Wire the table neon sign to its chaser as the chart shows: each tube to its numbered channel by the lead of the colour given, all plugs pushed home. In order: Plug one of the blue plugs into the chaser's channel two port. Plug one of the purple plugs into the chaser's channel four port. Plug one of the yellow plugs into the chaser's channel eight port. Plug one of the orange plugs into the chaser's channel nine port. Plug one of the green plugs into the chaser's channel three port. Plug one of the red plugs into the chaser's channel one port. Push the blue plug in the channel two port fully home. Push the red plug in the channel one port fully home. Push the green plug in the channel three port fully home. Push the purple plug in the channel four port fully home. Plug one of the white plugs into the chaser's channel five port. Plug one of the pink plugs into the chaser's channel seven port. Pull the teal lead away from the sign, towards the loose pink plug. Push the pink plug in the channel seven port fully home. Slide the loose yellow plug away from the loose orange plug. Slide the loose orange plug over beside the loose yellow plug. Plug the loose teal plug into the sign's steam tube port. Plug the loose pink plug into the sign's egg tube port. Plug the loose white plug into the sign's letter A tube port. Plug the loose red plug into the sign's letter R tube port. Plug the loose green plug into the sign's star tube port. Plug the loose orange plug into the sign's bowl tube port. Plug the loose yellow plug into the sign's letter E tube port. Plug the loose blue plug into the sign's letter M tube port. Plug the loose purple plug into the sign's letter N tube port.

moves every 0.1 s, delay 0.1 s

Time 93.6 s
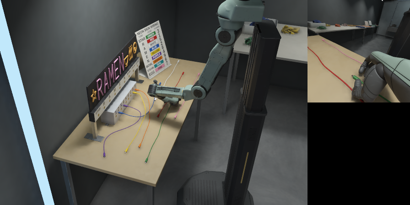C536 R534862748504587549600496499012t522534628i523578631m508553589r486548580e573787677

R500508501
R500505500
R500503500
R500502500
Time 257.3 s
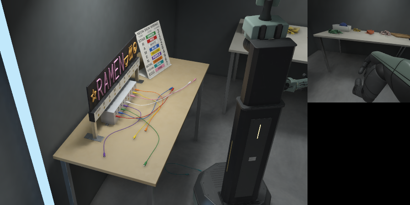C536 R783868802461587529554496584006t522538628i524575631m508552590r487548580e712809729

R500524500e501520500
R500522500e500520500
R500520500e500520500
R500519500e500521500
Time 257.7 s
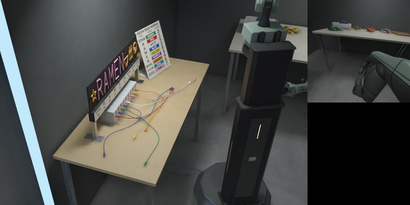C536 R783878802461587529554496584006t522538628i524575631m508552590r487548580e713818729

R500519500e499521500
R499521500e499521500
R499520500e500520500
R500520500e500520500
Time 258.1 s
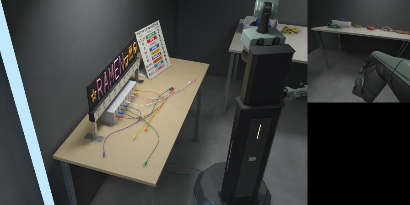C536 R783887802461587529554496584006t522538628i524575631m508552590r487548580e713827729

R500519500e500520500
R500519500e500520500
R500520500e500520500
R500520500e500520500
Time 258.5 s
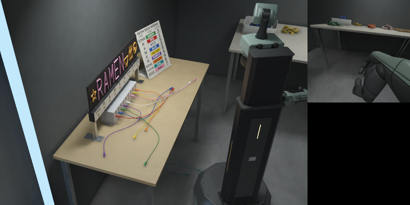C536 R783896802461587529554496584006t522538628i524575631m508552590r487548580e713836729

R500519500e500520500
R500519500e500520500
R500519500e500520500
R500521500e500520500
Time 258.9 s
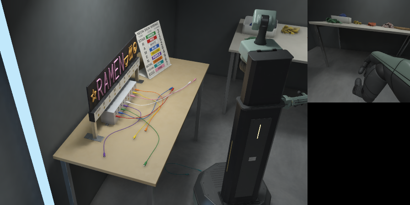C536 R783905802461587529554496584006t522538628i524575631m508552590r487548580e713844729

R500521500e500520500
R500520500e500521500
R500520500e500521500
R499520500e499521500
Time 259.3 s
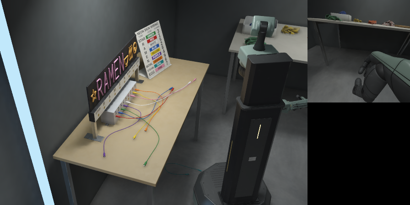C536 R783914802461587529554496584006t522538628i524575631m508552590r487548580e713853729

R499519500e499520500
R500518500e500520500
R500520500e500520500
R500521500e500520500
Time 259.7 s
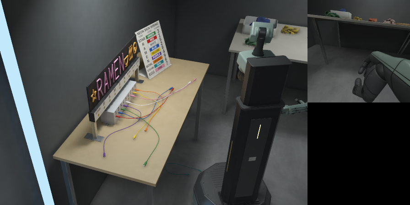C536 R783923802461587529554496584006t522538628i524575631m508552590r487548580e712863729

R500519500e500520500
R500519500e500520500
R500520500e500520500
R500521500e500520500
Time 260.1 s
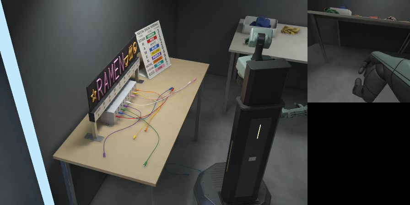C536 R783932802461587529554496584006t522538628i524575631m508552590r487548580e713871729

R500520500e500520500
R500519500e500520500
R500519500e500520500
R500520500e500520500
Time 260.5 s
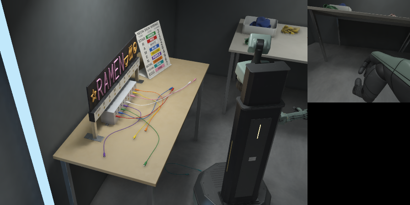C536 R783941802461587529554496584006t522538628i524575631m508552590r487548580e713880729

R500520500e500520500
R500520500e500520500
R500519499e499521500
R500517499e499522499
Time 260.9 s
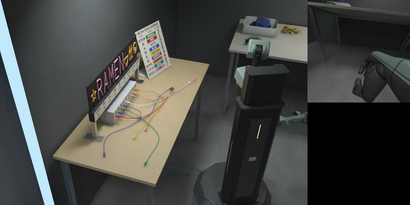C536 R783950802461587529554496584006t522538628i524575631m508552590r487548580e713889729

R499514500e499521500
R500511500e499515500
R500507500e500509500
R500504500e500504500
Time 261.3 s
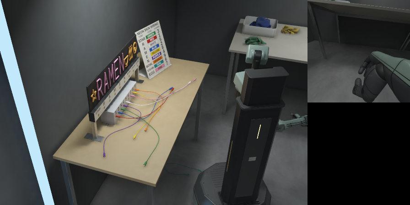C536 R783956802461587529554496584006t522538628i524575631m508552590r487548580e712898729

hold
hold
hold
R500501500
R500504500e500503500
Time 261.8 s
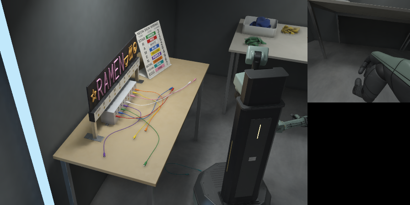C536 R783957802461587529554496584006t522538628i524575631m508552590r487548580e712899729

R500507500e500507500
R500511500e500512500
R500515500e500516500
R500519500e500519500
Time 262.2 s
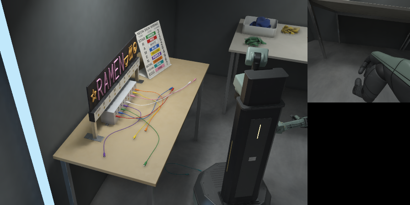C536 R783960802461587529554496584006t522538628i524575631m508552590r487548580e712902729

R500522500e500520500
R500525500e501520500
R500525500e501520500
R500522500e500521500
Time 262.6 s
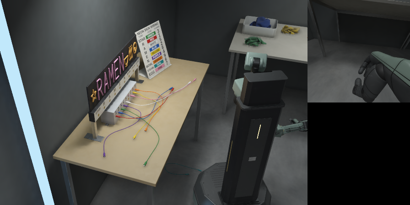C536 R783970802461587529554496584006t522538628i524575631m508552590r487548580e713910729

R500521500e499521500
R499521500e499521500
R499519500e499521500
R500519500e500520500
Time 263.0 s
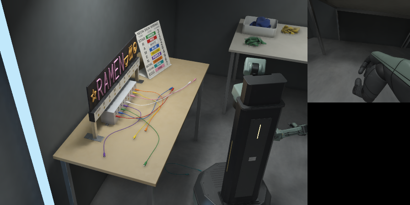C536 R783980802461587529554496584006t522538628i524575631m508552590r487548580e713920729

R500521500e501519500
R500520500e500519500
R500519500e500520500
R500519500e500520500
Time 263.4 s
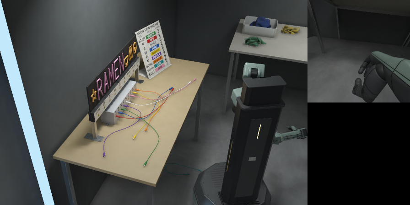C536 R783989802461587529554496584006t522538628i524575631m508552590r487548580e713928729

R500519500e500520500
R500520500e500520500
R500520500e500520500
R500518500e500520500
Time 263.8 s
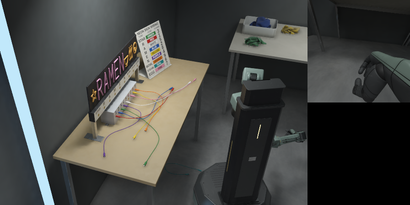C536 R783998802461587529554496584006t522538628i524575631m508552590r487548580e713937729

R500519500e500520500
R500520500e500520500
R500520500e500520500
R500519500e500520500
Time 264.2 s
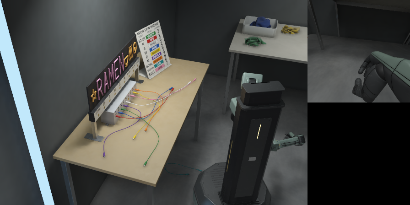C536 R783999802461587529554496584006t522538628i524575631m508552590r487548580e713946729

R500520500e500520500
R500520500e500520500
R500520500e500520500
R500519500e500520500
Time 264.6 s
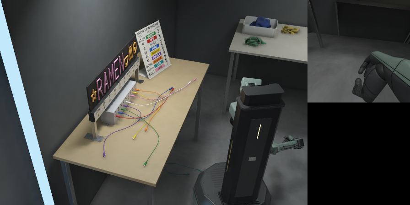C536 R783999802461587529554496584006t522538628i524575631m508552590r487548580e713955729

R500520500e500520500
R500519500e500520500
R500519500e500520500
R500518500e499521500
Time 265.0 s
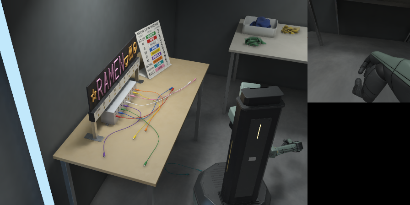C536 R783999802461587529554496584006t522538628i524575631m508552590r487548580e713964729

R500515500e499522499
R500511500e499517499
R500507500e500509500
hold
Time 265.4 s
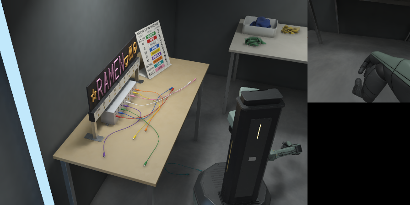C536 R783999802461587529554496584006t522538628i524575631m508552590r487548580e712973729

hold
hold
hold
R494500503500498500500t500498500i500502500
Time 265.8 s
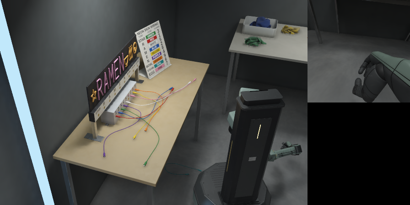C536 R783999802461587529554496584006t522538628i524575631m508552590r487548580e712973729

R488501507500495500500t500495500i499505499
R478502513500492500500t500494501i499506500
R469501518500489500500t500495500
R461502522500486500500
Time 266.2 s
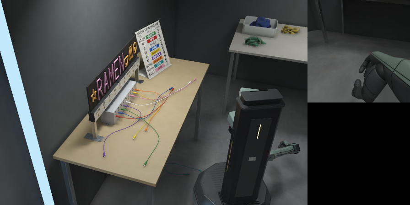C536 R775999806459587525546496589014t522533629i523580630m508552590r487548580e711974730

R456503525500483500500
R454503525500483500500
R453502523500483501500
R452503520500482501500
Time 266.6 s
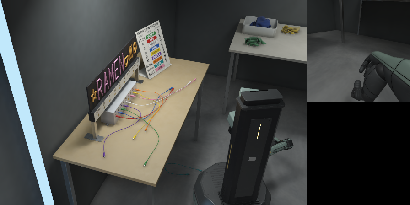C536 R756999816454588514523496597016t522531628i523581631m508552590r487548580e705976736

R451504519500482501500
R450504517500483501500
R450504516500483500500
R450505514500482500500
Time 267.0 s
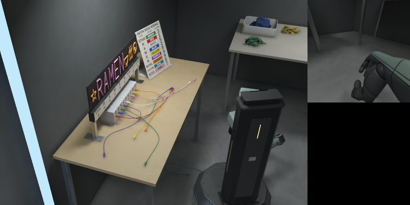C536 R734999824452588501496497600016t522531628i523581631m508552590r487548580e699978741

R449505511500482501500
R448505509500482501500
R449505508500482500500
R449506506500482500500
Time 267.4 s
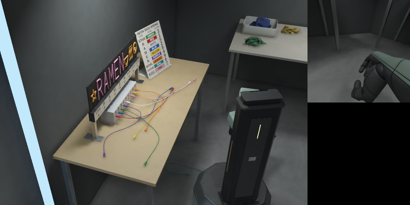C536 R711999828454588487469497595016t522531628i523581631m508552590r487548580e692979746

R449506503500482501500
R450506501500482501500
R450507499500482501500
R451507497500481501500
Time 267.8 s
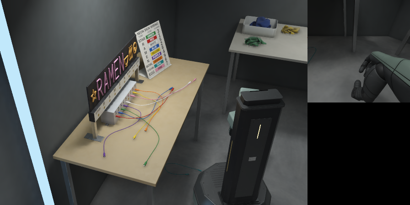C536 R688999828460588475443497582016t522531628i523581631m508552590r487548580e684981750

R452507496500482500500
R452507494500482500500
R452507491500482501500
R453507489500482501500
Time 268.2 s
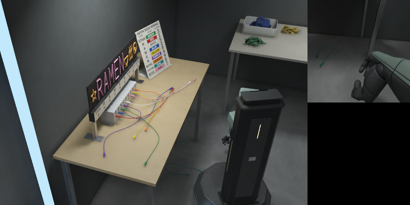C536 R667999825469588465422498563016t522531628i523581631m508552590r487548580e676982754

R454507488500482500500
R456507487500482500500
R457508485500482500500
R457508483500483500500
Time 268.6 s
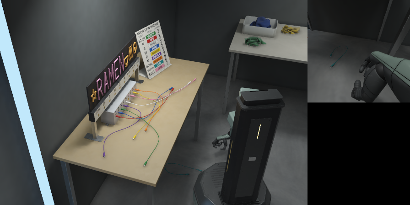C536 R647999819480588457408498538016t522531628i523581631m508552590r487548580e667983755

R458508482499483501500
R460508480499482501500
R461508479500482500500
R462508478500482500500
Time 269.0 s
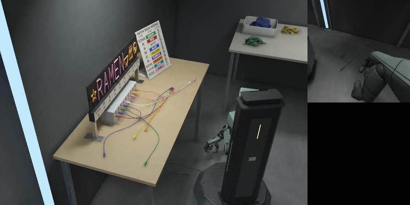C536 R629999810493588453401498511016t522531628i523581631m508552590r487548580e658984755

R464508477500482501500
R465509475500482501500
R467509474500483500500
R471508475500484500500
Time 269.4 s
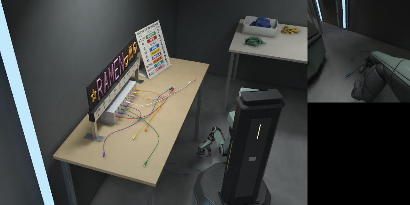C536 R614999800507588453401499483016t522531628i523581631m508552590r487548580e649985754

R475507478500486501500
R482505485500490501500
R489503491500495500500
R495501496500498500500
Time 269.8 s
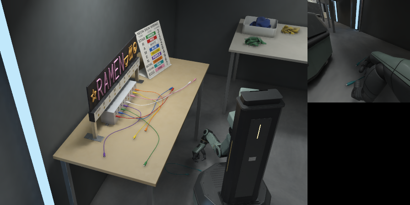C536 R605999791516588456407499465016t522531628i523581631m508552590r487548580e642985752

hold
hold
R500503499
R500509496
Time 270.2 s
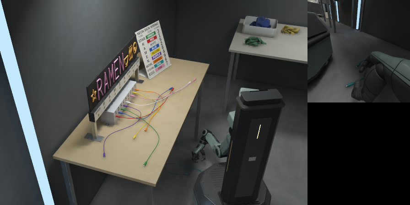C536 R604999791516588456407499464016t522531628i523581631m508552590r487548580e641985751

R500516493
R500521491500500501500
R500523490
R501523490
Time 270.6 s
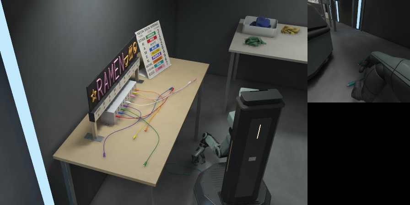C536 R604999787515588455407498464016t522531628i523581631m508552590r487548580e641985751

R501521491
R502519493
R502515495
R501512497
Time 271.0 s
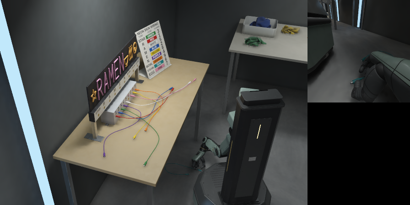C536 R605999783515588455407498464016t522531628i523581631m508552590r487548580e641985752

R501510499
R500508500
R500505500
R500503501
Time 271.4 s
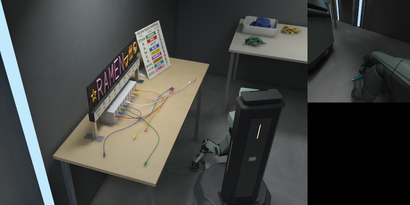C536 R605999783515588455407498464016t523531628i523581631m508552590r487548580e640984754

R500503500
Rt499500501
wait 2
Rt498503501i500497500
Rt499504501i501495500
hold
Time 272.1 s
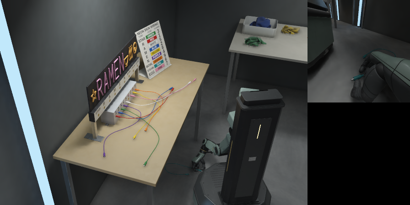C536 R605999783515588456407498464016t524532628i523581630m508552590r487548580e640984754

Rt498504500i500495500
Ri500495500
Ri501495500
Rt498504500i501495500
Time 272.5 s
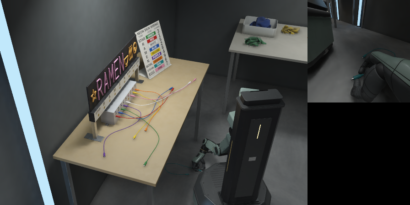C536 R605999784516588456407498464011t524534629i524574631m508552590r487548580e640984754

Rt498505500i501495500
Rt498505500i500495500
Rt498505500i500495500
Rt498506500i500495500
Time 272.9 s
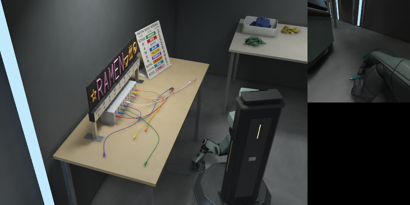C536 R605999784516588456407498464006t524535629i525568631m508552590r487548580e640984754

Rt498503499i500498499r500500499
Rt498506498i501496497m500500498r500500497
Rt498509497i501493496m500500496r500500496
Rt499509497
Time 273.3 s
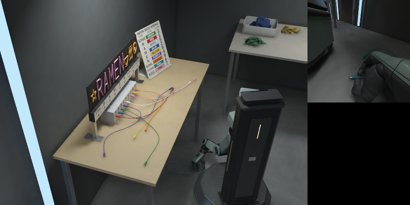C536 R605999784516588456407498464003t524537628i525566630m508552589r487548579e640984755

Rm500500496r500500496
Rt499509497i501494497m500500496
Rm500500496r500500497
Rm500500496r500501497
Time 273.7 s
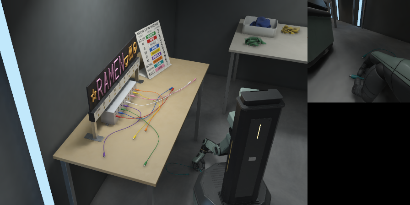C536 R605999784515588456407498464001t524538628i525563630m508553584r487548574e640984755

Rm500500496r500501497
hold
Rt499509497m500500497r500501497
hold
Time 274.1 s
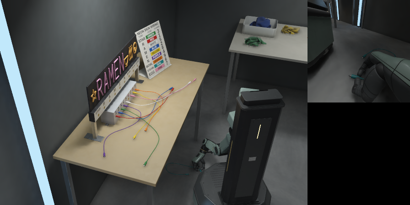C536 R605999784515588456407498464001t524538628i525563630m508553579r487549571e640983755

Rm500501498r500501498
Rm500501498r500501498
hold
hold
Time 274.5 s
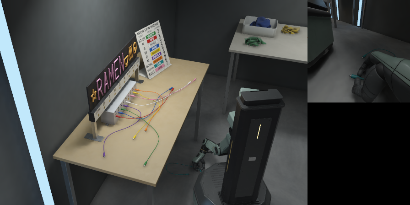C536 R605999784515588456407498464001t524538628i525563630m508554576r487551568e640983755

hold
Rm500500501r500500501
R500501499t498507498i500499499m500501504r500499504
R500500500t498504500i499505501m500497507r500500508
Rt498503500i499508501m500499511r500500509
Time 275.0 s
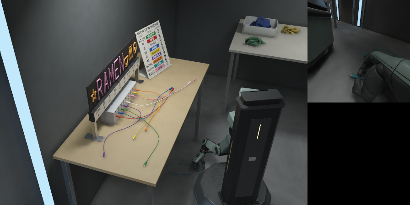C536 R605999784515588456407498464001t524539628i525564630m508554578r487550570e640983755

R499500500r500499507
R500500499i499505500m500501506r500498505
R501500498t498501500i500501500
R502500497m500500502
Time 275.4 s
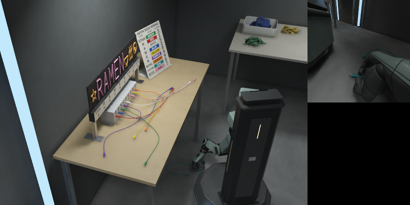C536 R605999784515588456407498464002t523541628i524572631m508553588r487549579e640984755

R502501498t499501501i500499500
R502502499
R501502499
hold
